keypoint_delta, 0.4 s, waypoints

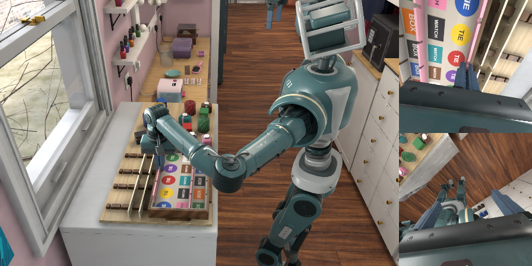R 312 416 1441, 0 100 0, 47 0 88, 110. L -136 754 898, -1 100 0, -100 -1 5, 3. Base. Camera 843, 0 56 83, 100 0 0

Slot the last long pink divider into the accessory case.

R500500501501499498499501499 L554511496505501503496501503 B500500500
